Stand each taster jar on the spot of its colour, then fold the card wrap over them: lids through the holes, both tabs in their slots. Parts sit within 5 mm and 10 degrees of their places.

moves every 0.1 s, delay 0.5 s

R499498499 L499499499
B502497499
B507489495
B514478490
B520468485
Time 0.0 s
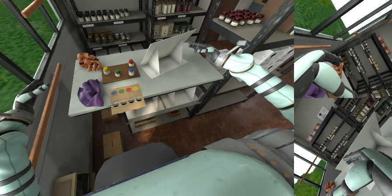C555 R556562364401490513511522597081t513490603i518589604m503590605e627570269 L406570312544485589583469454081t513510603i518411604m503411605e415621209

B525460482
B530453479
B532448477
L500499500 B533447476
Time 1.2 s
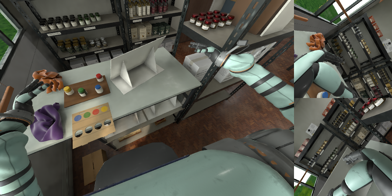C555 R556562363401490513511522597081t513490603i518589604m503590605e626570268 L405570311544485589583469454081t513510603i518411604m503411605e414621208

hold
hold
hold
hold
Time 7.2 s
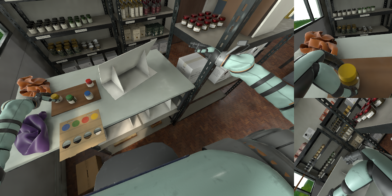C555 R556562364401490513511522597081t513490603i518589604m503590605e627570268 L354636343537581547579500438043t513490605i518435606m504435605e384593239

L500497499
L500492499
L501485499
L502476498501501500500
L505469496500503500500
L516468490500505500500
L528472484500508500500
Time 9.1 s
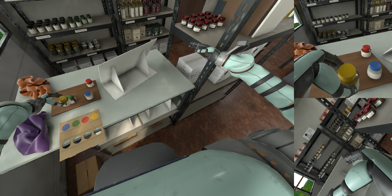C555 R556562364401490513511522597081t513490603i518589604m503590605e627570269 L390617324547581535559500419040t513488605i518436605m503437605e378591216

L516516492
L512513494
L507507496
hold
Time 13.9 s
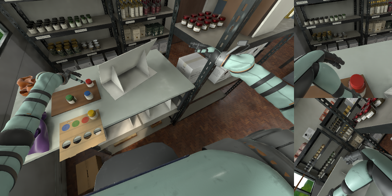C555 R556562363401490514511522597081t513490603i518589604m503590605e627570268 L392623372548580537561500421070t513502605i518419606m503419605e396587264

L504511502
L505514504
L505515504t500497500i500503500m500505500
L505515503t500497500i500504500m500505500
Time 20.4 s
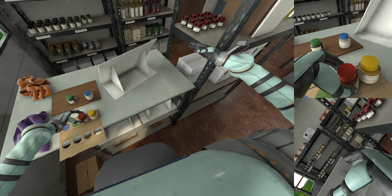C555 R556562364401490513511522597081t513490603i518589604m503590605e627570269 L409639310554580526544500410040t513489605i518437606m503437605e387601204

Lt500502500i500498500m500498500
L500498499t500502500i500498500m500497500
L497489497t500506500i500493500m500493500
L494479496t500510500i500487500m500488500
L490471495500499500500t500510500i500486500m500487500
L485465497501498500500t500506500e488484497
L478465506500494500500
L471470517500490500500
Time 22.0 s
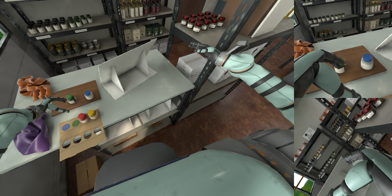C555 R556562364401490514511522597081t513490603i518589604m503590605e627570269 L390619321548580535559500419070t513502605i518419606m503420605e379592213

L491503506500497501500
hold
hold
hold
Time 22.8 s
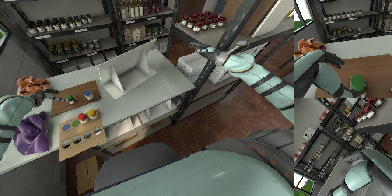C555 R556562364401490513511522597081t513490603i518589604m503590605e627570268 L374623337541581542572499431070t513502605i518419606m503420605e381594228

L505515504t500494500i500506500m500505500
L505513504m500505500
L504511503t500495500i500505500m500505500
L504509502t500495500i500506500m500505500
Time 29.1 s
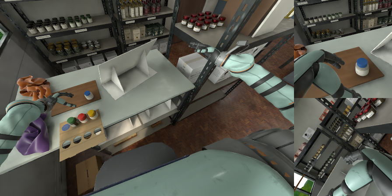C555 R556562364401490514511522597081t513490603i518589604m503590605e627570268 L397621330549581532556499417070t513502604i518420605m503419605e380593221

hold
hold
hold
hold
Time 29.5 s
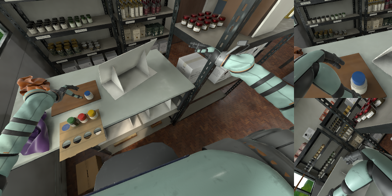C555 R556562364401490514511522597081t513490603i518589604m503590605e627570268 L400622343547581535561500421070t513502604i518420605m503419605e385597235

L503507501t500497500i500502500m500503500
L506515503t500494500i500504500m500505500
L506518504i500504500
L506518505t500495500i500504500m500505500
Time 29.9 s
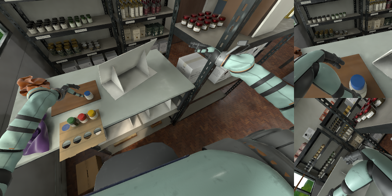C555 R556562364401490513511522597081t513490603i518589604m503590605e627570268 L400623345546581536562499421070t513502604i518420605m503419605e387597238

L506517504t500495500i500504500m500505500
L506514503t500495500i500504500m500505500
L504510502t500495500i500504500m500505500
L502508501t500495500i500504500m500505500
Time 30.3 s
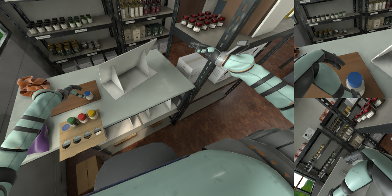C555 R556562364401490513511522597081t513490603i518589604m503590605e627570268 L401627347546581536562499421063t513499604i518422605m503423605e388599238

L501504500t500495500i500505500m500505500
Lt500496500i500505500m500505500
Lt500496500i500505500m500505500
Lt500501500i500505500m500502500
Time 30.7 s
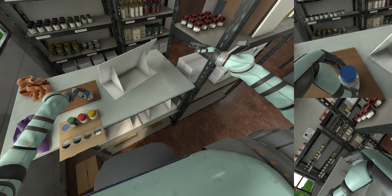C555 R556562364401490513511522597081t513490603i518589604m503590605e627570268 L404635349546581535562499421053t513493604i518427605m503428605e392602240

Li500505500m500500499
Lt500496500i500502500m500502500
Lt500489499i500504499m500503499
Lt501483498i500506499m500505499
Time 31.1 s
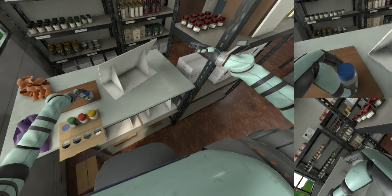C555 R556562364401490513511522597081t513490603i518589604m503590605e627570268 L405637349546581536562499421043t513489604i518433605m503434605e393603241

L500497499t501485498i500507499
L500491499t501485498i499509499m500506499
L499484499
L499474499
L499465499500501500500m501506499
L500457498500503500500
L498452495500504500500
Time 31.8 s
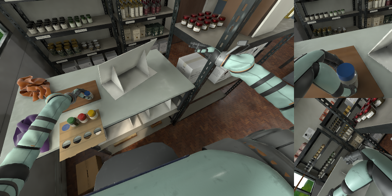C555 R556562364401490513511522597081t513490603i518589604m503590605e627570268 L405637349546581536562499421040t513487605i518435605m503435605e393603241

L493456483500504500500
L488466470500504500500
L483485460500505499500
L481501454500505499500
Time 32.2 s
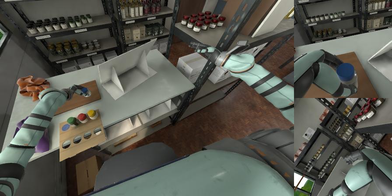C555 R556562364401490513511522597081t513490603i518589604m503590605e627570268 L404627349546581535561500421040t513488605i517435605m503435605e391600241

L480509452500505500500e490497451
L480513452500505500500
L480515453500504499500
L481516455500504499500
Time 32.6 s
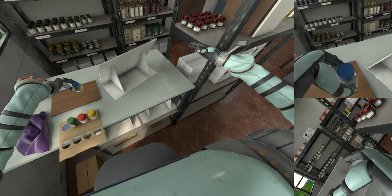C555 R556562363401490513511522597081t513490603i518589604m503590605e627570268 L401608340548582533556500417040t513488605i517435605m503435605e380591232

L483518459500504500500
L486520464499504500500
L489521471499503500500
L491521477500502500500
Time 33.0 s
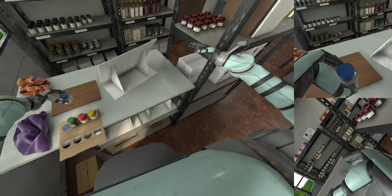C555 R556562364401490513511522597081t513490603i518589604m503590605e627570269 L394612323550581530551500414040t513488605i517435605m503435605e377590216

L493519482e509508486
L495515486
L497507492
L500501497
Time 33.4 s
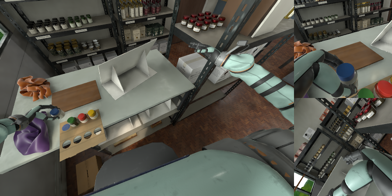C555 R556562364401490513511522597081t513490603i518589604m503590605e627570269 L386621303552581526545500411040t513488605i517435605m503435605e378587196

hold
hold
L503505502500501500500
L506512503
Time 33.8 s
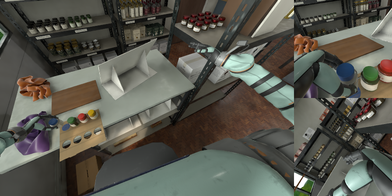C555 R556562364401490513511522597081t513490603i518589604m503590605e627570269 L383629297552581526544500410040t513488605i517435605m503435605e381589192

L505513502
L504512501
L502510501
L501507500
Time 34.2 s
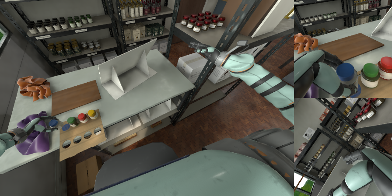C555 R556562364401490513511522597081t513490603i518589604m503590605e627570269 L383630296552581526544500410040t513488605i517435605m503435605e381589191

L500503499
hold
L500498499
hold
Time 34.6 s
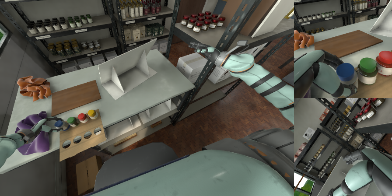C555 R556562364401490513511522597081t513490603i518589604m503590605e627570269 L385636298553581525543500410040t513488605i517435605m503435605e383593193

Lt500489499i500506499m500505499
L500499499t500496500i500502500m500502500
Lt500501500i500499500m500499500
L500499499t500501500i500498500m500498500
Lt500502500i500498500m500498500
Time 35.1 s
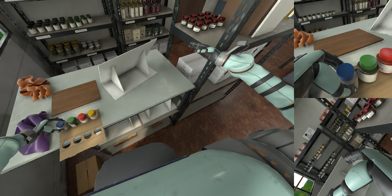C555 R556562364401490513511522597081t513490603i518589604m503590605e627570269 L385638298553581525544500410040t513488605i517435605m503435605e384594194

Lt500502500i500498500m500497500
L500497499t500505500i500494500m500494500
L497490498t500510500i500489500m500489500
L493481495t500511500i500488500m500488500
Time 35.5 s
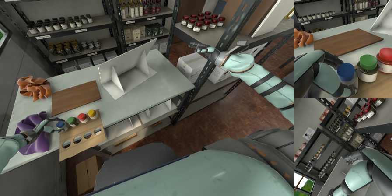C555 R556562364401490513511522597081t513490603i518589604m503590605e627570269 L385638298552581525544500410043t513490605i518434606m503434606e384595194

L494471490
L498466485501500501500
L515472478502500503500e502486474
L533483472502500504500e513496467
L544493471502500504500
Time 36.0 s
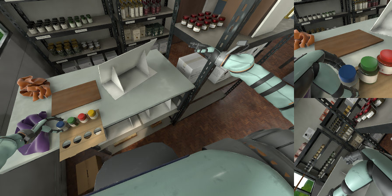C555 R556562364401490513511522597081t513490603i518589604m503590605e627570269 L384636297552581525544500410058t513496605i518426606m503426606e383593193

L547499473503500504500
L544504476503500504500
L540508480502500503500
L534512485502500502500
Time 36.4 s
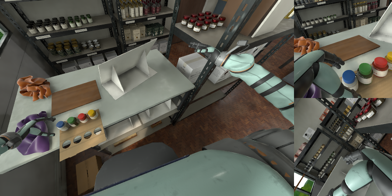C555 R556562364401490513511522597081t513490603i518589604m503590605e627570269 L388624290549583527544503410070t513502605i518420606m503419606e382585185

L529513489502501502500
L523511492501501502500
L518509494501500502500
L510505496
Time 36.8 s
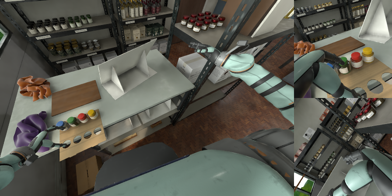C555 R556562364401490513511522597081t513490603i518589604m503590605e627570269 L406625279543585531544510411070t513503605i518420606m503419606e393590172

hold
hold
hold
hold
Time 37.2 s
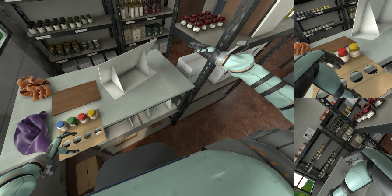C555 R556562364401490513511522597081t513490603i518589604m503590605e627570269 L418630274540585533544514411070t513503605i518420606m503419606e406597166

hold
L499499500
L499500500
hold
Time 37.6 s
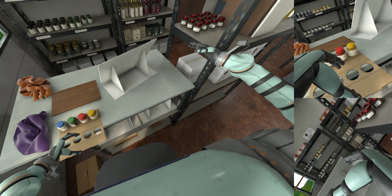C555 R556562364401490513511522597081t513490603i518589604m503590605e627570269 L420631274540586533544514411070t513503605i518420606m503419606e410599165

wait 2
L500499501
L501499502 B499501501
L501499504500501500500 B497502503
L502498507 B496503504
L503499508500501500500 B494503505
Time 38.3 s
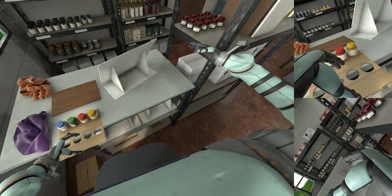C555 R556562364401490513511522597081t513490603i518589604m503590605e627570269 L420632274540586533544514411070t513503605i518420606m503419606e409599165

L504499510500501500500 B493504507
L505498512500502500500 B492505508
L506498515500502500500 B491506509
L506499517500502500500 B490507510
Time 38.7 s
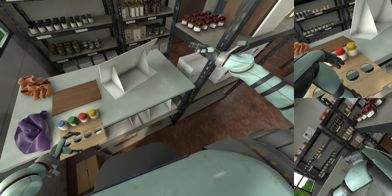C555 R556562364401490513511522597081t513490603i518589604m503590605e627570269 L420631275540586533543514411070t513503605i518420606m503419606e409600166

L507499518500502500500 B489508511
L508499519500502500500 B488508512
L509499519500503500500e501513524 B487508512
L509498520500503500500 B487508512
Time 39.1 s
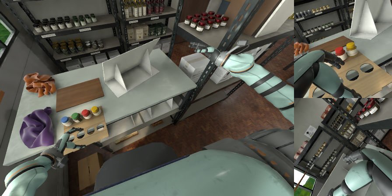C555 R556562364401490513511522597081t513490603i518589604m503590605e627570269 L422631281541586531541514410070t513503605i518420606m503419606e408604172

L510498521500502500500 B487509513
L510498521501502500500 B486509514
L510499521501503499500 B486509513
L510498520500503499500 B487508513
